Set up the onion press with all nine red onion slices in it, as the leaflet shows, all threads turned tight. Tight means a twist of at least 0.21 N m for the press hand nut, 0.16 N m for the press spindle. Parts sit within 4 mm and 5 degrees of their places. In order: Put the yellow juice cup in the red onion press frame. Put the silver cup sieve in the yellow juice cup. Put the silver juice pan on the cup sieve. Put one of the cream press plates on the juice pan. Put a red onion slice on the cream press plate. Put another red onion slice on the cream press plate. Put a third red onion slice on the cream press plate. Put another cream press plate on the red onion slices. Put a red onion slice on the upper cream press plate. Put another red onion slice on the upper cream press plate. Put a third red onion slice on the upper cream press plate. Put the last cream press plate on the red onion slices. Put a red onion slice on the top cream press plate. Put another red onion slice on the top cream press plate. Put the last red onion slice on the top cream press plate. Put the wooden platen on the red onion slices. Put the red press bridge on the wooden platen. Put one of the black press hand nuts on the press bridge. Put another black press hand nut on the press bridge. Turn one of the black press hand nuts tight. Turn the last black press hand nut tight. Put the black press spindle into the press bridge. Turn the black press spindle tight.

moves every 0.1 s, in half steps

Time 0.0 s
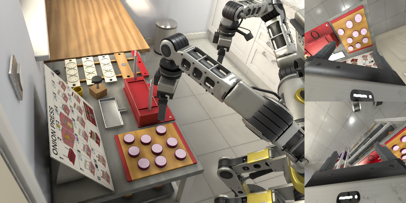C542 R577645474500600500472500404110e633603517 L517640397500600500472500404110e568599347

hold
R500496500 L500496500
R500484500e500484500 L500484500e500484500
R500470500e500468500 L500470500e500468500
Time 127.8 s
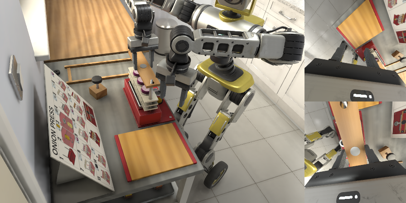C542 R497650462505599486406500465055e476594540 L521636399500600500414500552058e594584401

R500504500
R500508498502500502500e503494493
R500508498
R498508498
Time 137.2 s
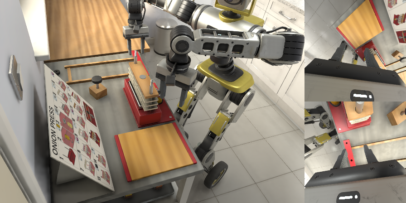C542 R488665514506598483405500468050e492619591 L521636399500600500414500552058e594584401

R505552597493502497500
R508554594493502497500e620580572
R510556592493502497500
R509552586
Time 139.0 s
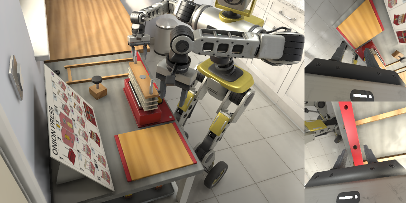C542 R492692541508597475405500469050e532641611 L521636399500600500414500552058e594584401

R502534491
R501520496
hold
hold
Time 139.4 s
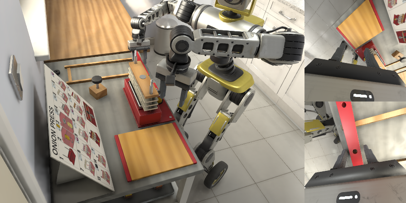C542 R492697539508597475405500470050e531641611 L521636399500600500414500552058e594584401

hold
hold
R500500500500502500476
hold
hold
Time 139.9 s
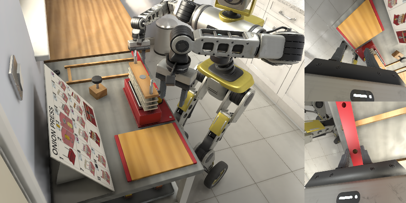C542 R492697539508597475405500470031e532641611 L521636399500600500414500552058e594584401

hold
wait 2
R500472500
R500442500e498498500
R500438500e496500499
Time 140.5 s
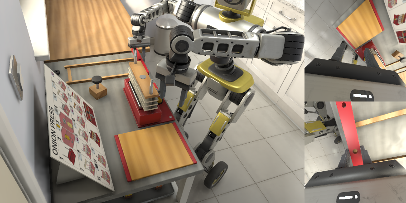C542 R492691540508597475404500470032e531641611 L521637399500600500414500552058e594584401

R500448500e493500497
R500468500
hold
hold
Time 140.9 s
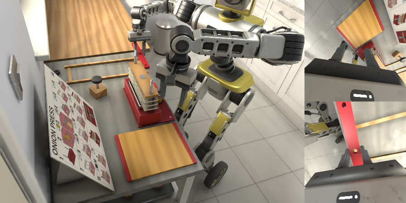C542 R492684540508597475405500470032e531641611 L521636399500600500414500552058e594584401

hold
R500498498500498500500
R499496496500496500500
R497492493500492502500
R493488485502486502500
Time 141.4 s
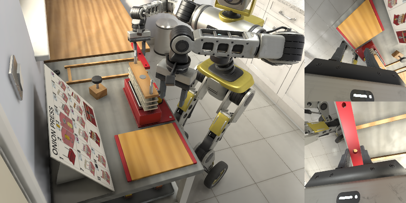C542 R492684539508597476406500467032e529640610 L521636399500600500414500552058e594584401

R492482479502478502500e453490487
R491478473504472501500e444488486
R488472470504468501500e433478478
R487466466505464503500e427470471
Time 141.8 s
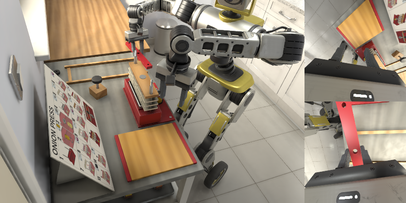C542 R490679533512597481414500448032e516636607 L521636400500600500414500552058e594584401

R488460461505458505500e426466467
R490454459505452505500e425458462
R490446457505448505500e426450455
R492440457503446506500
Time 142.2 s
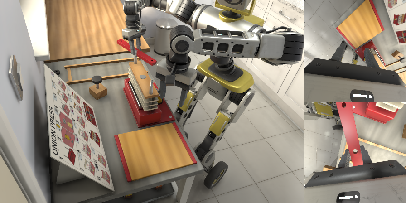C542 R488671525513598488434500425032e499627598 L521636399500600500414500552058e594584401

R496436456503442507500
R499432455504440509500
R504428458504440509500e461426448
R509426462502442510500e474424452
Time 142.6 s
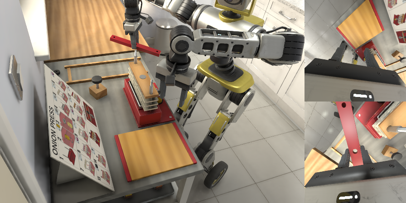C542 R487654514510600498480500402032e488612586 L521637399500600500414500552058e594584401

R512428465500446510500e486428458
R516434468500448508500e493436465
R517440474498454509500e501444471
R517450480497464507500e506454480
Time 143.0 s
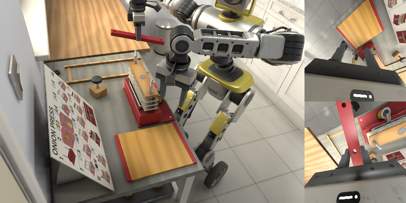C542 R490639507502600500520500402032e486597578 L521636399500600500414500552058e594584401

R514462487499474504500e506466487
R509476492498486502500e504480491
R503490495498494502500
R502498500
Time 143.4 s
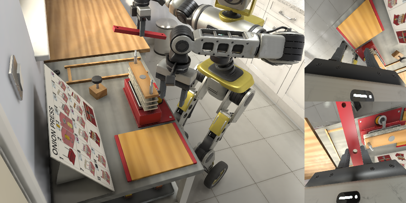C542 R492634505500600500533500406032e487592576 L521636399500600500414500552058e594584401

hold
R500498500
R500498498502502500500
R501498485502516498500
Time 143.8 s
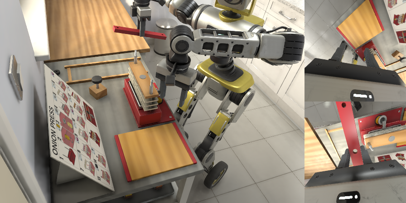C542 R493634505500600500531500405032e487592576 L521636400500600500414500552058e594584401

R504498471501534494500
R509498451500552490500
R508496437500566490500
R509496429500572488500
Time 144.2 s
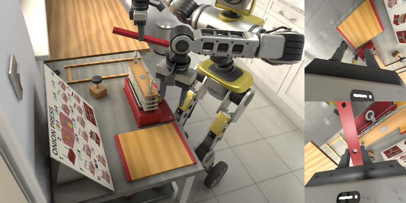C542 R494634493507600499488500401032e486585567 L521636399500600500414500552058e594584401

R510496427497574486500
R510496427496576489500
R508496427494576489500
R508498425490576490500
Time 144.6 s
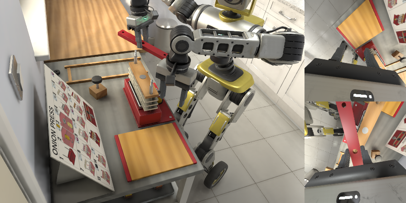C542 R496634479513599491441501419032e485580556 L521636399500600500414500552058e594584401

R506500426490576492500
R505508430490570492500e511476463
R504520438489562494500e512478467
R503530461491540498500e500496478
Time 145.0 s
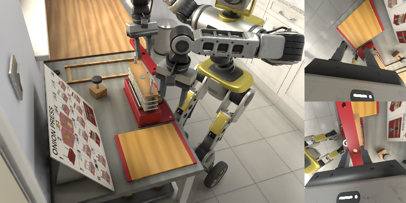C542 R497637462510597476407501464032e487575547 L521636399500600500414500552058e594584401

R502538487496516501500e486518491
R500528500e485522499
R500510502e494510501
hold
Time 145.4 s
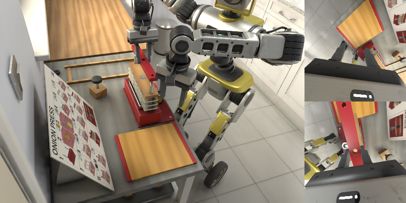C542 R497642462509596475405500468032e485578546 L521636399500600500414500552058e594584401

hold
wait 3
R498498500
R498502500
R500506502502500500500
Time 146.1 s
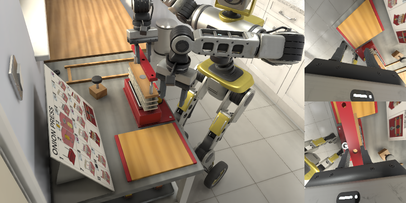C542 R497643462509596475405500468032e485578546 L521636399500600500414500552058e594584401

R500510502
R500512500
R500510500
R500504500
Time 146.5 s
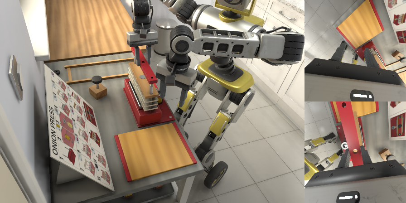C542 R497645462509597476405500467032e484579545 L521636399500600500414500552058e594584401

hold
hold
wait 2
R500520502
R500538502
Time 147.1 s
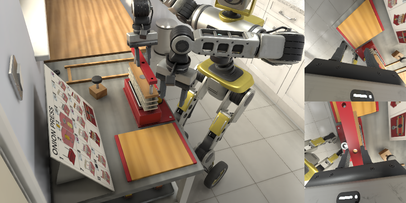C542 R497647462509597476405500468032e484580545 L521636399500600500414500552058e594584401

R500528500
hold
R502500500498500500500
hold
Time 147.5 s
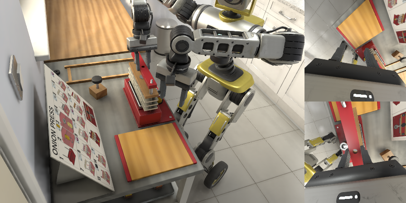C542 R497651462508597476405500468032e483581545 L521636399500600500414500552058e594584401

hold
R500500500500500498518
hold
hold
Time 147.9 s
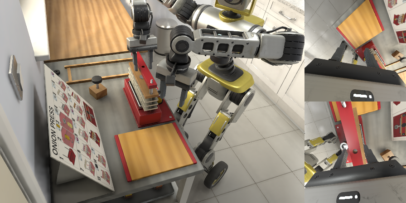C542 R497651462509597476405501467050e483581545 L521636399500600500414500552058e594584401

hold
hold
hold
R500468500
R494440501500498502497
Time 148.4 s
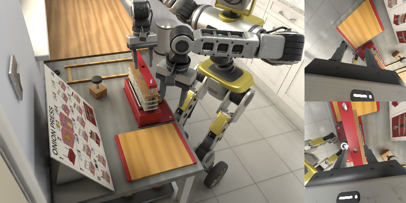C542 R497646462509597475406500467050e483580545 L521636399500600500414500552058e594584401

R467444510507484505500
R435468523516468507500
R410508530520458508500
R398542532521452512500
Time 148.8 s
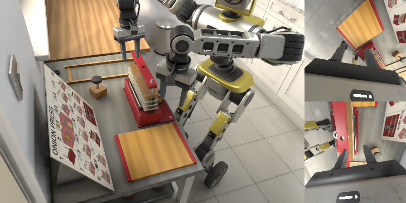C542 R481643467508599489417500444047e482582545 L521636399500600500414500552058e594584401

R393558535521448516500
R392560533520448519500
R392560531516450521500e482540489
R390560532514450522500
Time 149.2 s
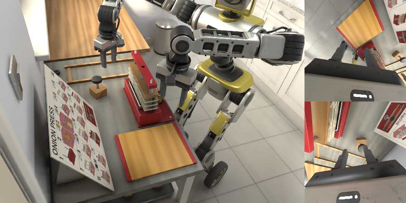C542 R458656474495600504444500417047e478591542 L521637399500600500414500552058e594584401

R388558532513448524500
R389558528509448525500e483548505
R389558526507448525500e486546511
R387558526505448527500
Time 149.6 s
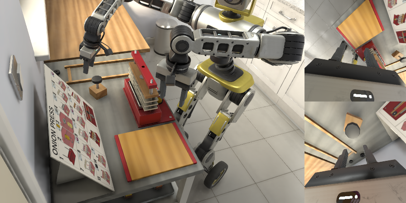C542 R433669481476597505480501402047e475600542 L521636399500600500414500552058e594584401

R388556524501448528500
R390556523499450527500e490552522
R394554521497452527500
R403550517497454525500
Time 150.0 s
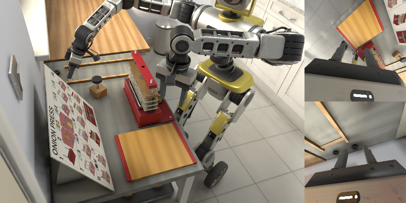C542 R409682486458591493517501402047e473610546 L521636399500600500414500552058e594584401

R427536510496464519500
R450524506494476513500
R474510501496486509500
hold
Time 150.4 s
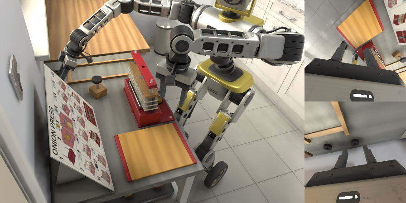C542 R400686488452587484533501406047e472616547 L521636399500600500414500552058e594584401

R500498498
hold
hold
R489520496
R478538492
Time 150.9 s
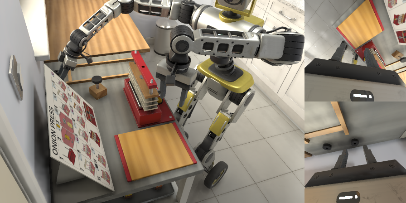C542 R399687488452586484533500406047e472617546 L521636400500600500414500552058e594584401

R474546491500500498500
R474544491
R478540494
R483532495
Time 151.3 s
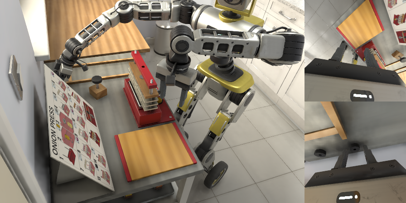C542 R394697486453587484533500406047e472625538 L521636399500600500414500552058e594584401

R489518496
hold
hold
hold
hold
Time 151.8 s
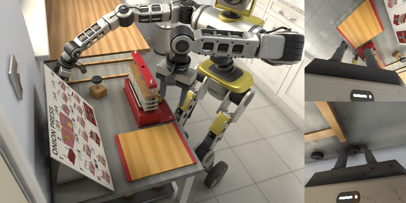C542 R392700485453587484533500406047e472627535 L521636399500600500414500552058e594584401

R500500500500500500479
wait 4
R500500500500500500494
hold
hold
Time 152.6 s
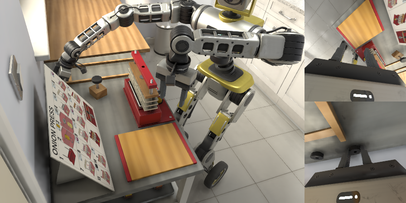C542 R392700485453587484533500406031e472627535 L521636399500600500414500552058e594584401

R513472502
R529444501500496500500
R556432485500486500500
R583438468500476500500
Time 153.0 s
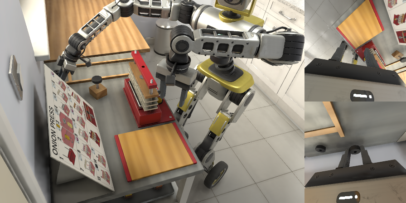C542 R402688483454586480540500408031e472619544 L521636400500600500414500552058e594584401

R596440457500472500500
R599444454502468498500e506462533
R601446452502468498500e507468525
R601448452500468500500e508470521
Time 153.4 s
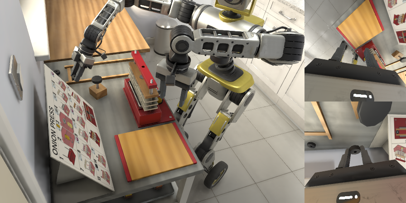C542 R423676473460587470560500420031e473610553 L521636399500600500414500552058e594584401

R599448452500468500500
R601448452500468498500
R601448452500466498500
R601446452500466500500
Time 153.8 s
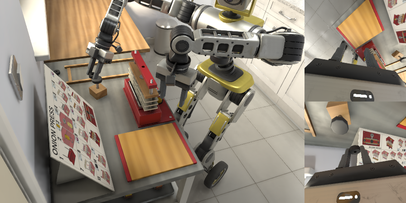C542 R446664463468586461578500437031e475605555 L521636399500600500414500552058e594584401

R601446452500468500500
R601448454500468500500e504468477
R601448454500468498500
R599448454500468498500
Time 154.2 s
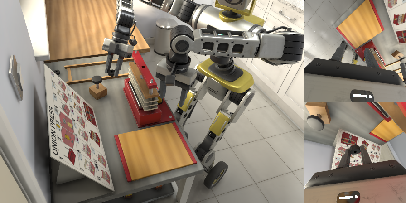C542 R468652452479586454591500458031e476599550 L521636400500600500414500552058e594584401

R599448454500468500500
R601446454500468500500
R601448456500468500500e513464453
R599452456500468500500e515464450
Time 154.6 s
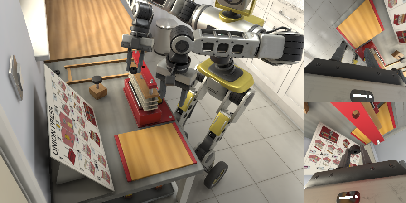C542 R491640442490586451598501482031e477592541 L521637399500600500414500552058e594584401

R599460456500468498500e514474446
R590476460500472498500e514482446
R554510475500484500500
R517534493500494500500
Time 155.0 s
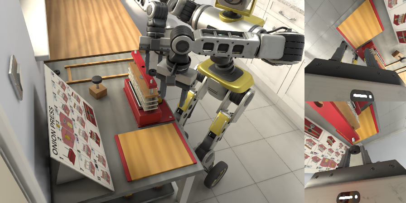C542 R506639435498587450600501498031e480588530 L521636399500600500414500552058e594584401

R500530502
hold
hold
hold
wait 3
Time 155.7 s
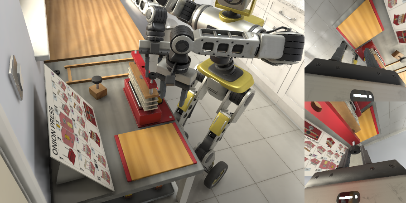C542 R506641436499587450600500498031e479589530 L521636399500600500414500552058e594584401

R498506498
R498514498
R500518498
R500516500
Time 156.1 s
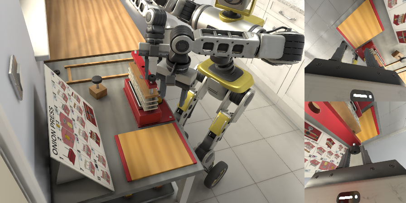C542 R506644435499587450600500498031e479590529 L521636399500600500414500552058e594584401

hold
R500502502
R500500502500500500500
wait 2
R500500502500500500517
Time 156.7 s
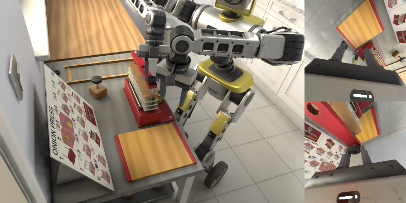C542 R506645435499587450600500498033e479591529 L521636399500600500414500552058e594584401

hold
hold
hold
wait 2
R500470500 L492498520500482500490
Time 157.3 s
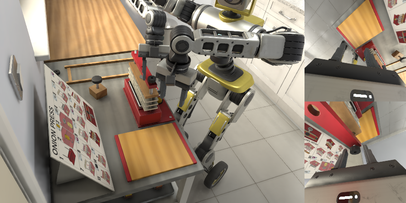C542 R506644436499587450600500498047e479591530 L521636400500600500413500550058e594584401

R494446503500502500500 L483496540500462500500
R464460523500512500500 L475492562500442500500
R430492546500524500500e493502558 L468492576500428500500e467470541
R411520558500530500500e491512569 L463492585500422500500
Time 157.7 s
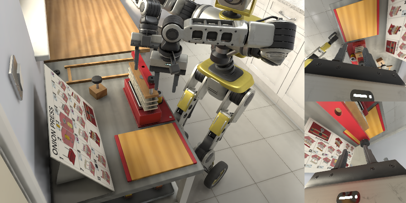C542 R495638442493587450599500486047e479589537 L515635414500600500400500505048e588580407

R410534560500532500500e489524571 L466494586500420500500
R410542560500532500500e492530565 L465496584500418500500
R408544561500532500500e494534562 L467502580500422500500
R408542563500532500500e497534560 L474522564500438500500
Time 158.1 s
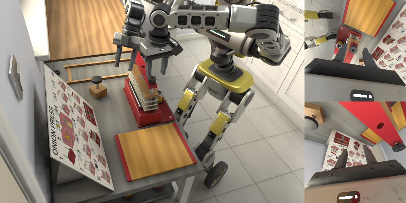C542 R475647456481586453593500462047e477596552 L508635433500600499414500449048e580574419

R408542563500534500500e502528553 L482542542500458500500
R410542560502532500500 L492550520502478500500
R410542560502532500500 L497546507
R410544562500532502500 L500528500
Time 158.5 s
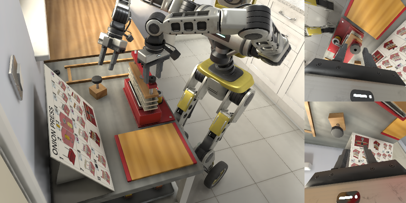C542 R455657470471587460580500440047e477603562 L506645437500600500423500437048e575576421

R408542563500532502500
R410542562500532500500
R410542562500532500500e503518518
R411542564500532500500e502514512
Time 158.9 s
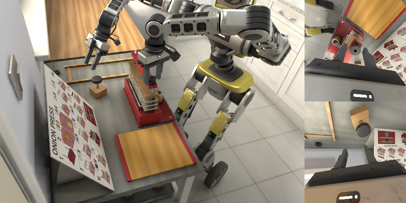C542 R434666484462587468563500423047e478608569 L506645437500600500422500437048e575577421

R411542564500532502500e502512508
R410542562500532502500
R412540562500532500500
R413542564500532500500
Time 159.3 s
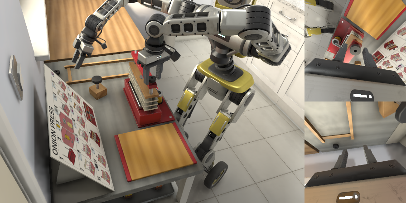C542 R414676498455587479542500409047e478611569 L506645437500600500422500437048e575577421

R412542562500532500500
R414540560500532500500
R421536556500530502500
R439528544500522502500
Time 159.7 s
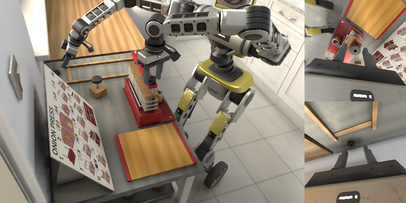C542 R396684512451587490520500402047e475615563 L506645437500600500422500437048e575577421

R461518528500514500500
R480508512500508500500
hold
hold
hold
